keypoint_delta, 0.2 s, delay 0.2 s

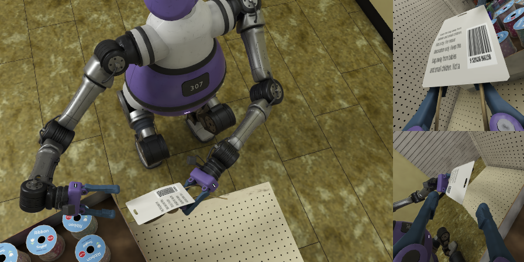R -203 1076 366, 96 27 2, -21 78 -59, 70. L -5 1140 378, -64 12 -76, -64 47 61, 35. Camera 1456, 3 87 49, 100 -3 0

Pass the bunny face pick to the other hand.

R493511495500484500507490507 L498507496497477498493481506
